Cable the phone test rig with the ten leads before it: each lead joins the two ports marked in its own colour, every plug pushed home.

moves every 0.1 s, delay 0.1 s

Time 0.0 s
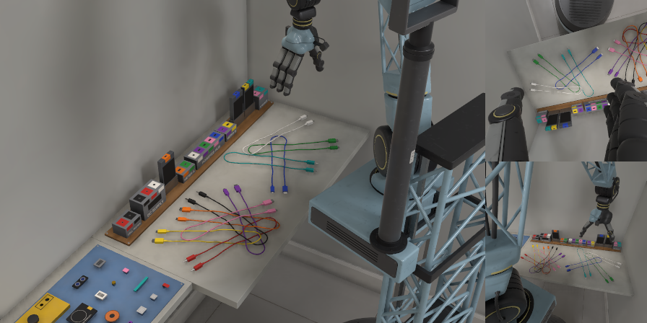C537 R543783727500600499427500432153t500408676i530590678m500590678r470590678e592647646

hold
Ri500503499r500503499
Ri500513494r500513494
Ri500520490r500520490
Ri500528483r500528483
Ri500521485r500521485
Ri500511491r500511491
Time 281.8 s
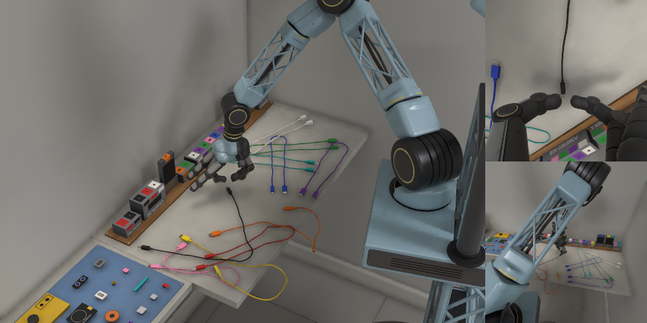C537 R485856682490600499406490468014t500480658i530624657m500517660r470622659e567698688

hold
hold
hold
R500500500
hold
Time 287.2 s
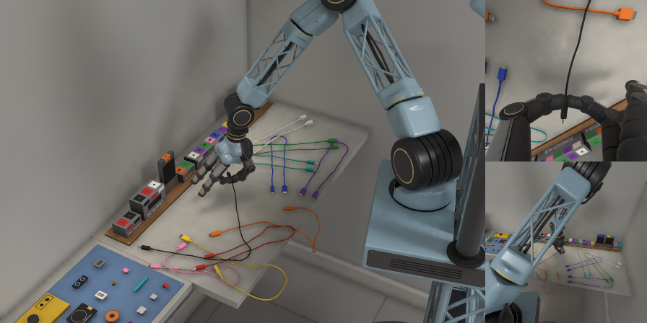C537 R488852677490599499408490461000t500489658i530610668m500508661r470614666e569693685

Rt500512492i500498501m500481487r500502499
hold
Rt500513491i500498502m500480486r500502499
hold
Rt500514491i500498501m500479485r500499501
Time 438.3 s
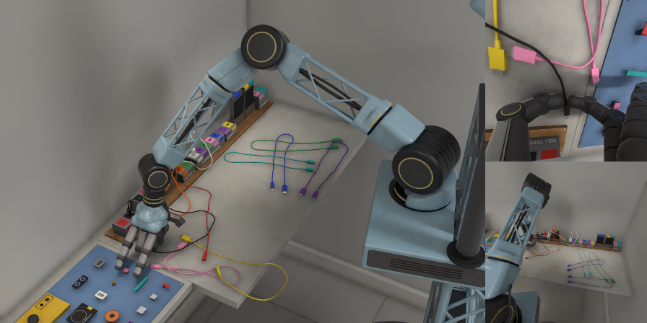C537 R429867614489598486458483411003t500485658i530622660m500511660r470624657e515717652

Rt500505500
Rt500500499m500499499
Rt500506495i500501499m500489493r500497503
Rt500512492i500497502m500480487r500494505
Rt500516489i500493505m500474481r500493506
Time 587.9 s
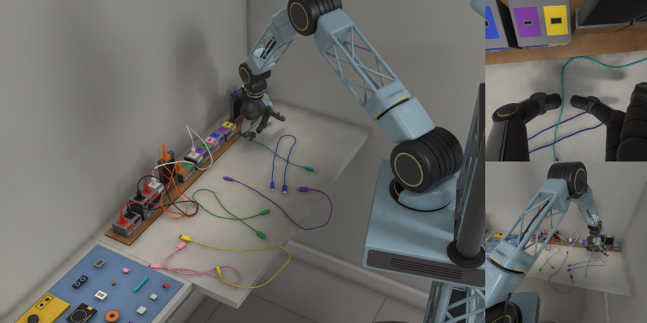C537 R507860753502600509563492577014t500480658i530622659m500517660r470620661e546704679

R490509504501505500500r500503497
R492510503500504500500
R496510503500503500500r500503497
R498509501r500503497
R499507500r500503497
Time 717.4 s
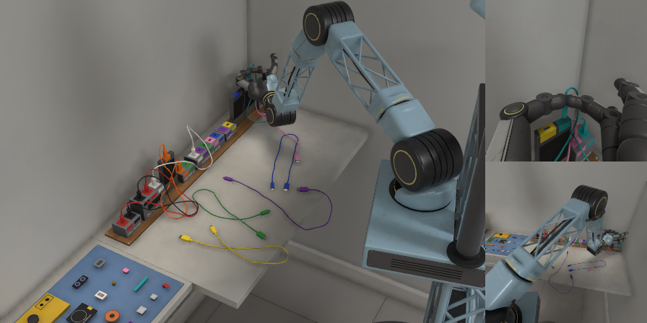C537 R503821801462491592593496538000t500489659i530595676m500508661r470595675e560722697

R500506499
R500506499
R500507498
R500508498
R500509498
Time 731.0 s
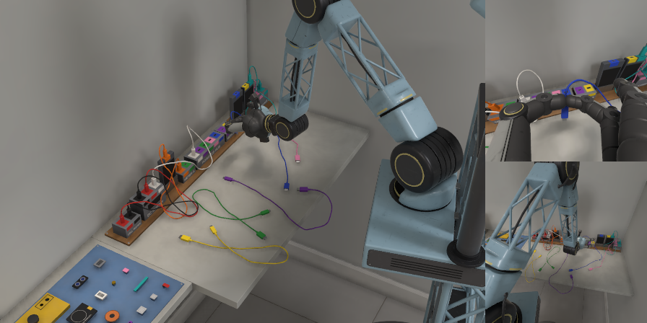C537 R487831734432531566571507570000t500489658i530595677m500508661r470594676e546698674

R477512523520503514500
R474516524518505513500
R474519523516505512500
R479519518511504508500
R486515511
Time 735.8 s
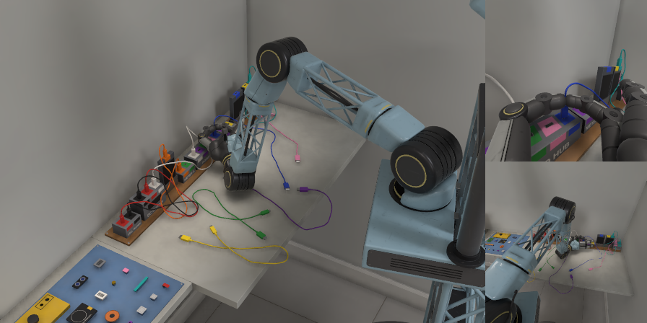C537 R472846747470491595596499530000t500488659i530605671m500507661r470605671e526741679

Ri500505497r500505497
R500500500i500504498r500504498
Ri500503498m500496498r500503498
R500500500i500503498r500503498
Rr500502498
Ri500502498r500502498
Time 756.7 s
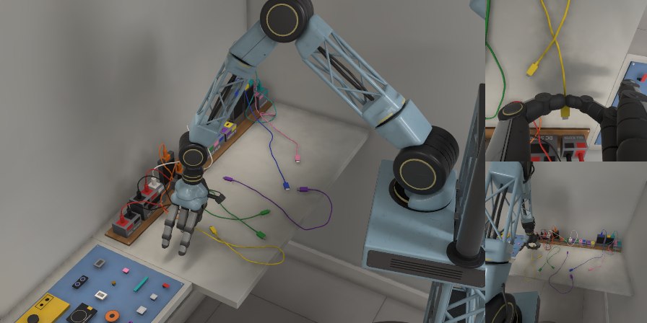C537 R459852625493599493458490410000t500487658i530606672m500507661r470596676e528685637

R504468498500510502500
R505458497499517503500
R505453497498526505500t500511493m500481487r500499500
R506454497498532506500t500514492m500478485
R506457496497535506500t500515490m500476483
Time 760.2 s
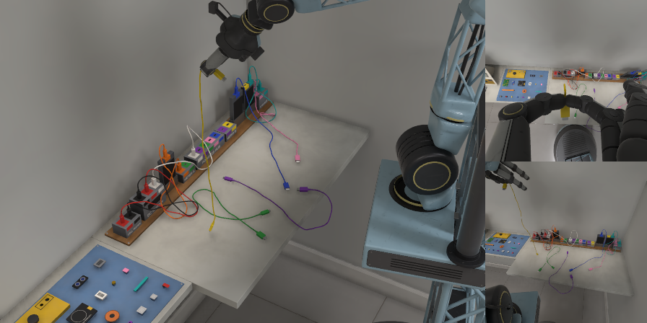C537 R481710619447579531550500586000t500488658i530607670m500507661r470607669e633640593

hold
hold
Rt500512493i500499501m500481487
Rt500510494i500498501m500484490r500498501
Rt500508495i500497502m500488492r500498501
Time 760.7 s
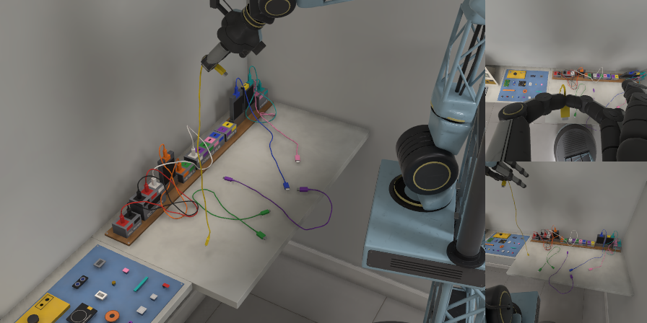C537 R481709619447579531550500586000t500488659i530606671m500507661r470605671e634640593

Rt500505497i500499500m500491495r500499500
Ri500503498m500492495r500503498
Ri500505497m500491495r500505497
hold
Rt500507496i500502499m500489493r500502499
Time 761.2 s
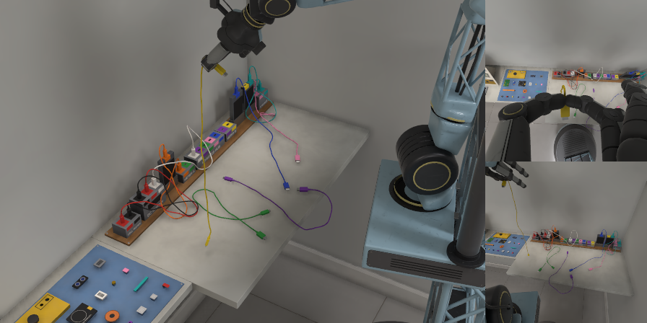C537 R481709619447579531550500586000t500487659i530607670m500507662r470607670e634640593

hold
Ri500498501m500488492r500498501
hold
Rt500508495i500496502m500487491r500497502
Rt500509495i500496502m500486491r500497502
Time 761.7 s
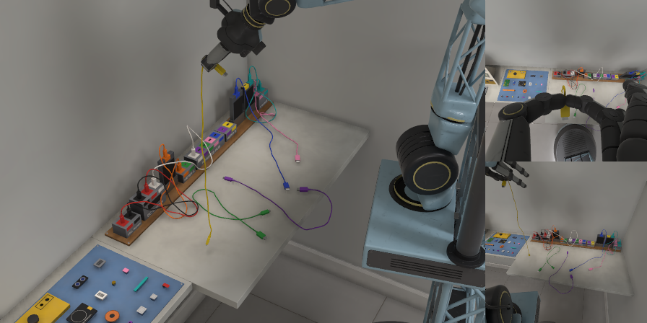C537 R481709619447579531550500586000t500487659i530607670m500507661r470606670e634640593

Rt500509494i500496502m500485490r500496502
Rt500510494i500496502r500496502
Ri500496502m500484489r500496502
Ri500496502m500483489r500496502
Rt500511493i500496502m500482488r500496502
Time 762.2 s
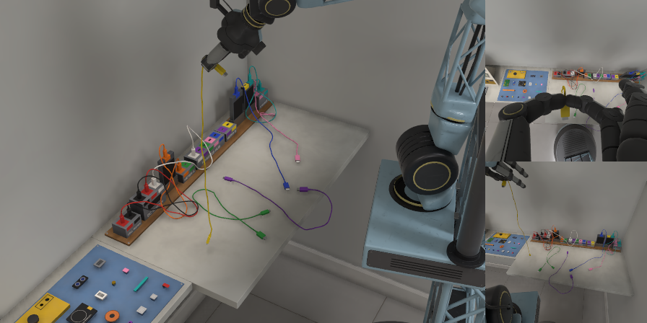C537 R481709619447579531550500586000t500488659i530601673m500507661r470601673e634640593

Ri500496502r500496502
hold
Ri500497502r500497502
hold
hold
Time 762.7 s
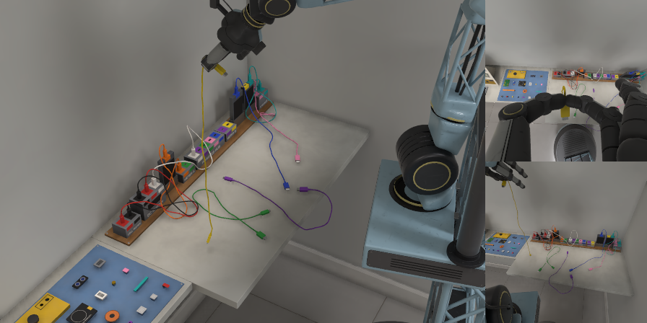C537 R481709619447579531550500586000t500488659i530596675m500507661r470596676e634640593

hold
hold
hold
hold
hold
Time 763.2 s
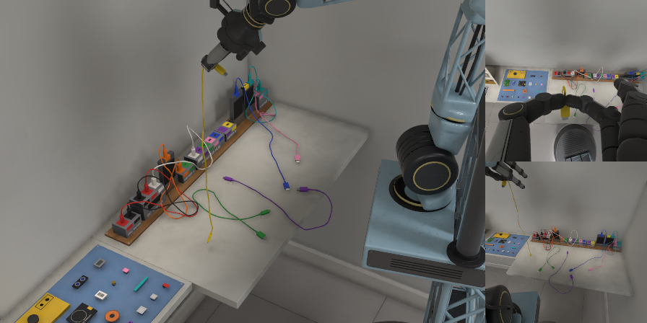C537 R481709619447579531550500586000t500488659i530595676m500507661r470595676e634640593

hold
hold
hold
hold
hold
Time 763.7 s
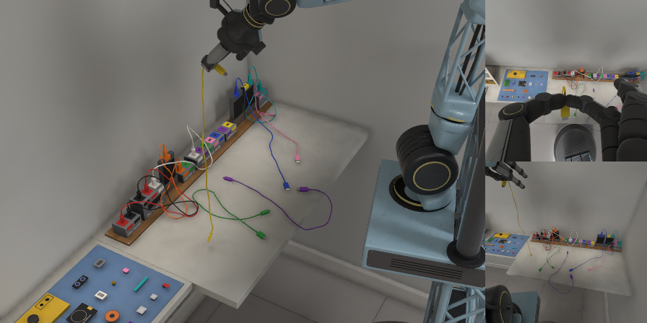C537 R481709619447579531550500586000t500488659i530595676m500507661r470595676e634640593

hold
hold
hold
R502496507e502501504
R505493515500500499500
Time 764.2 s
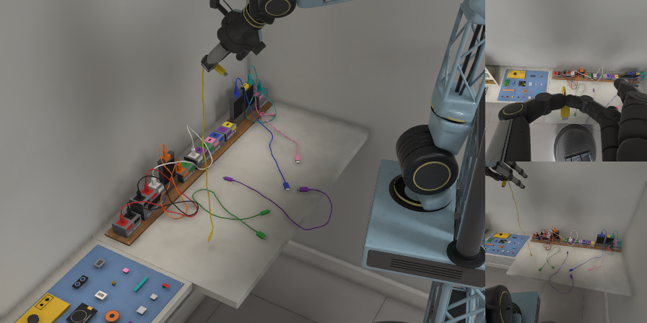C537 R481709619447579531550500587000t500488659i530595676m500507661r470595676e634640594

R511489526498500497500
R516488534496500494500
R518488538495500491500
R519491540494500490500
R519493539494500489500t500513491m500479485r500499500
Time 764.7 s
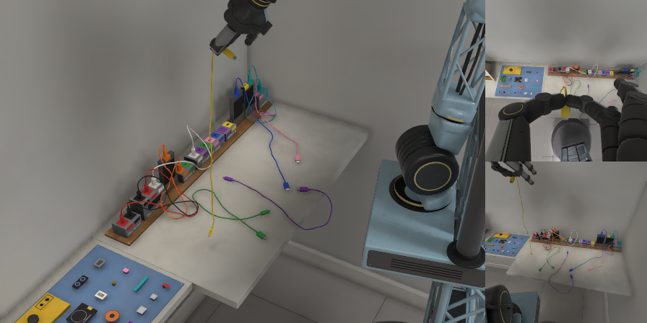C537 R488703635455585526550500587000t500488659i530595676m500507661r470595676e634640596

R521494539494500490500t500512492i500499500m500480486
R522495538496501492500t500514491m500477484
R523495538497501494500m500478484r500499500
R524496537t500512492i500499501m500480486
R524497537t500511493m500482488
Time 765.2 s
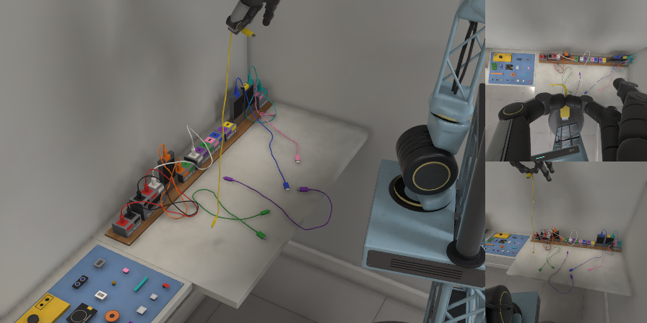C537 R500700655467593519550501586000t500488659i530594676m500507661r470594677e630640596

R525498536501501500500e509501504
R525498536501502501500i500501500r500501500
R525499536501503501500
R526499536502503501500
R527499535502503501500
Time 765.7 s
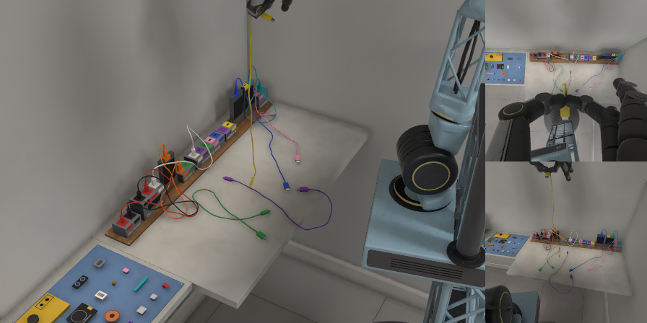C537 R511700672467592520552501585000t500488659i530594677m500507661r470594677e633640597

R528499535502503501500
R528500534501504501500
R527501533501504501500
R528501533502504502500
R529501533502504502500e507502501
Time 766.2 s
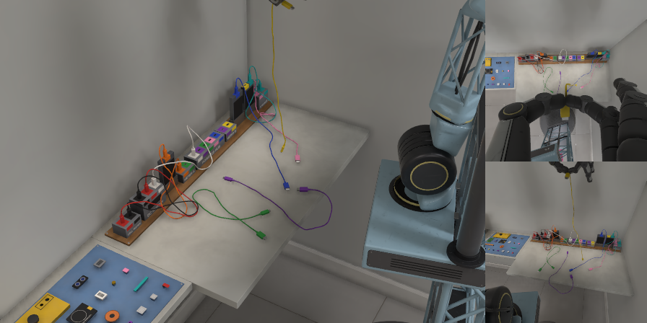C537 R525700690466591523557500582000t500488659i530595677m500507661r470594677e636641597

R530501533502504502500e506501502
R530502532502505501500e504501501
R530502532502505501500e500500498
R531502530502504502500t500512492i500500499m500480486e494499495
R532502530502504502500t500511493m500482488
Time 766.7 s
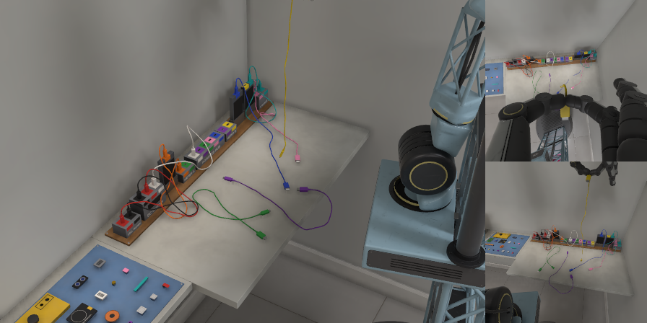C537 R542700710465589529564500577000t500488659i530595677m500507661r470594677e637641596

R532503530502504501500
R532504530501503501500
R533504529501503501500
R534504527501503501500
R535505526501503501500
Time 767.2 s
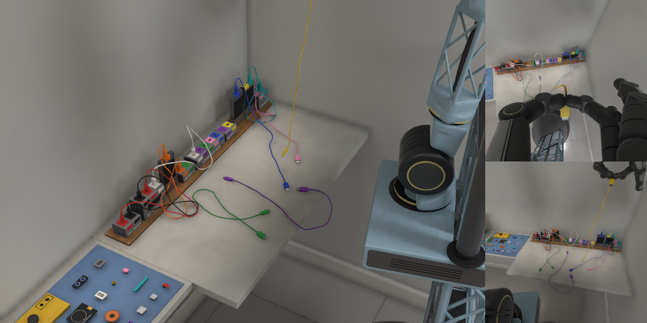C537 R560702725464587533568500573000t500488659i530595676m500507661r470594677e634640597

R535506526
R535506525501501500500
R535506522
R533506519t500512492m500480486
R525504514i500499501m500481487
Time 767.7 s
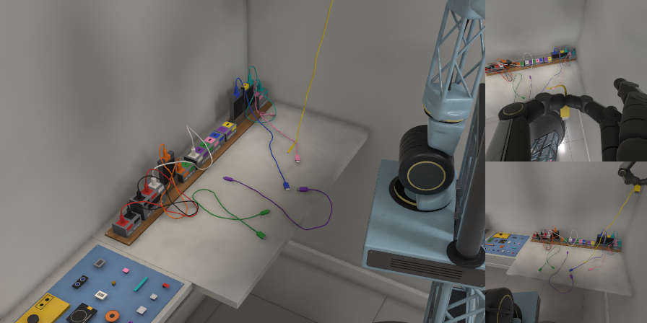C537 R578705738464587534569501572000t500488659i530595676m500507661r470594677e625640601

R515503509t500511493m500482488
R507501504
hold
R500500500
hold
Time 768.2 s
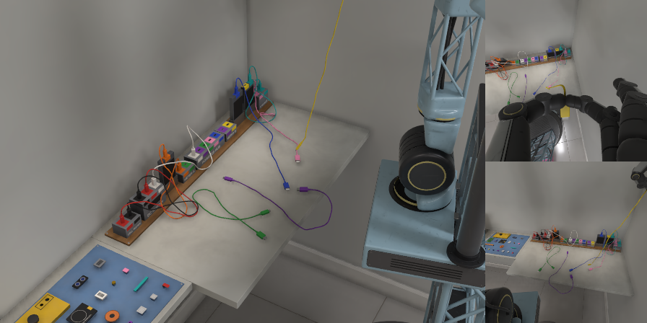C537 R584706741464587535569500572000t500488659i530594677m500507661r470594677e620639602

hold
hold
hold
hold
hold
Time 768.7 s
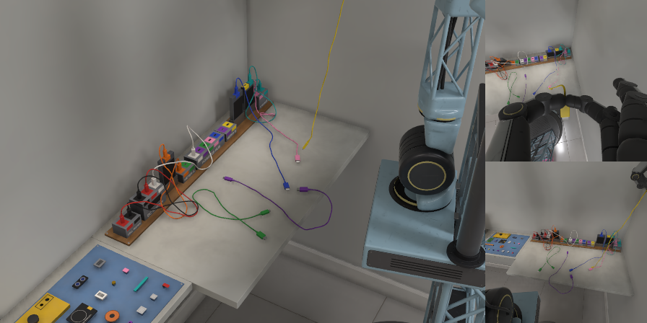C537 R584706741464587535569500572000t500488659i530594677m500507661r470594677e620639602

hold
hold
hold
hold
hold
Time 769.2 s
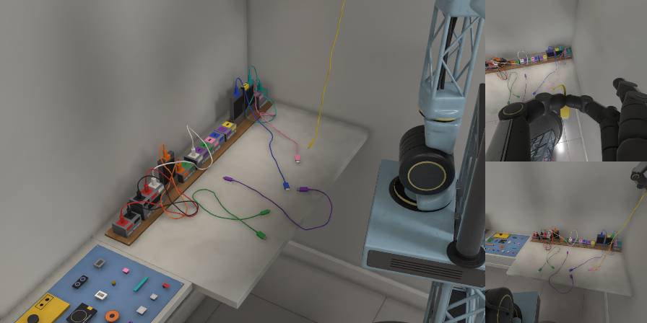C537 R584706741464587535569500572000t500488659i530594677m500507661r470594677e620639602

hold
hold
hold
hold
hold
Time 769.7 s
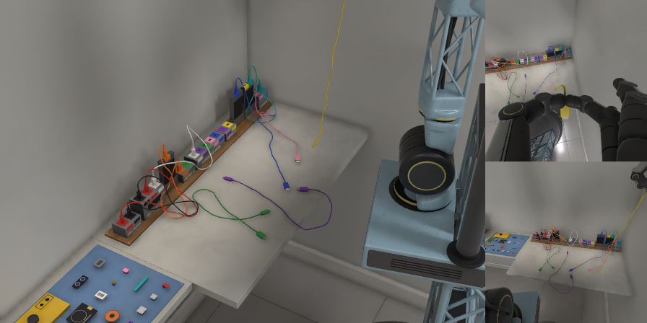C537 R584706741464587535569500572000t500488659i530594677m500507661r470594677e620639602

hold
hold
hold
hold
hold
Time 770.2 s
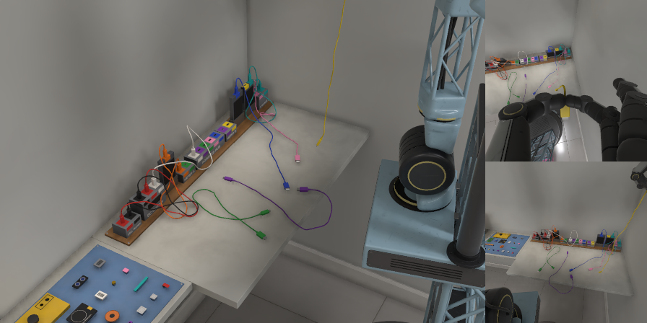C537 R584706741464587535569500572000t500488659i530594677m500507661r470594677e620639602

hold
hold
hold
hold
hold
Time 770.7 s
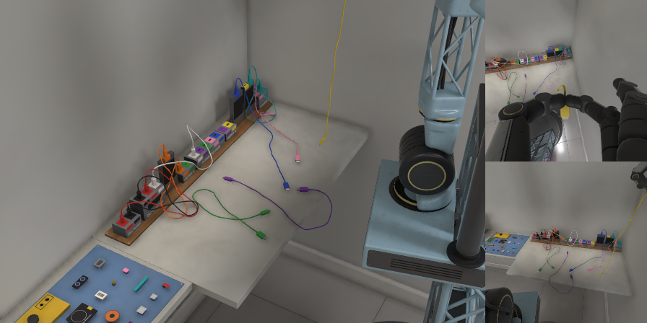C537 R584706741464587535569500572000t500488659i530594677m500507661r470594677e620639602

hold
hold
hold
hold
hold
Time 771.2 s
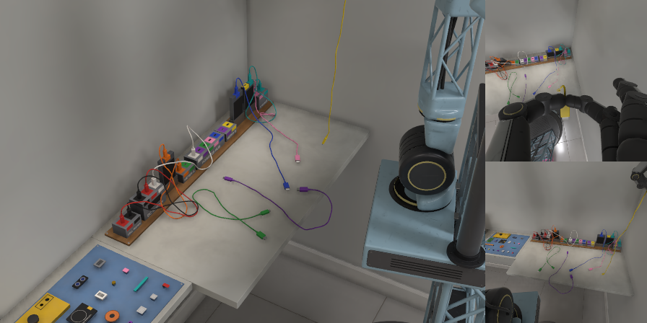C537 R584706741464587535569500572000t500488659i530594677m500507661r470594677e620639602

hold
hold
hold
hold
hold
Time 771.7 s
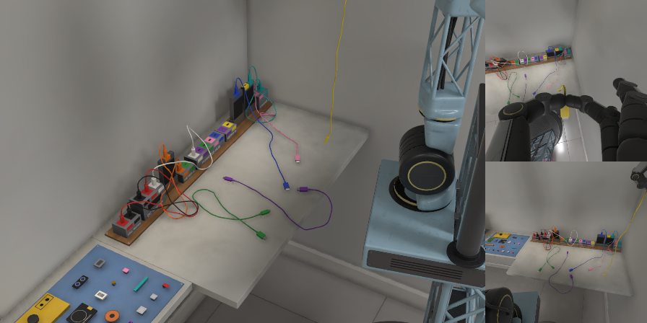C537 R584706741464587535569500572000t500488659i530594677m500507661r470594677e620639602

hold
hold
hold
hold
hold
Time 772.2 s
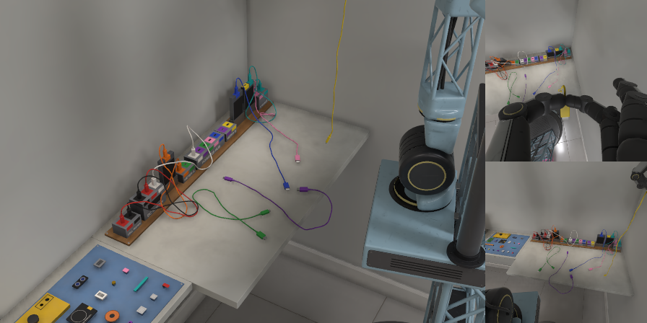C537 R584706741464587535569500572000t500488659i530594677m500507661r470594677e620639602

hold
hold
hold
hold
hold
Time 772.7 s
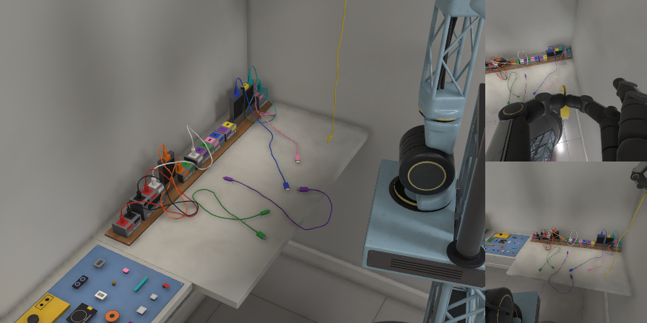C537 R584706741464587535569500572000t500488659i530594677m500507661r470594677e620639602

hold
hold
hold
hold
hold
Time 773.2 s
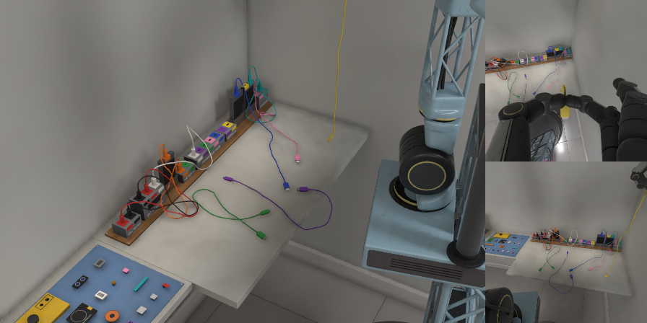C537 R584706741464587535569500572000t500488659i530594677m500507661r470594677e620639602

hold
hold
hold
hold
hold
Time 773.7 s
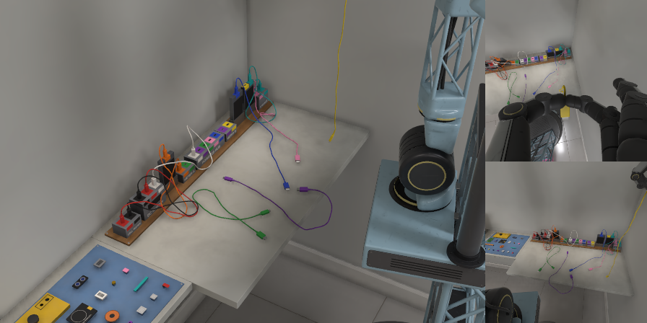C537 R584706741464587535569500572000t500488659i530594677m500507661r470594677e620639602

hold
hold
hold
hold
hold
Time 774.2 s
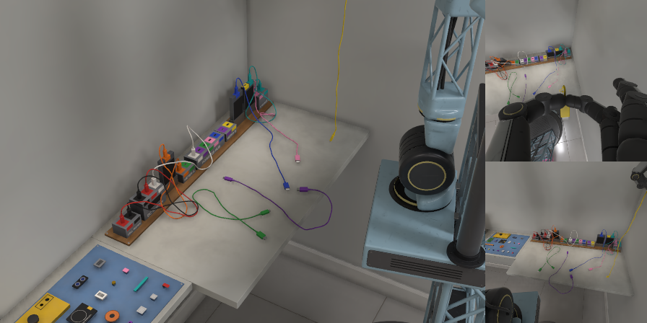C537 R584706741464587535569500572000t500488659i530594677m500507661r470594677e620639602

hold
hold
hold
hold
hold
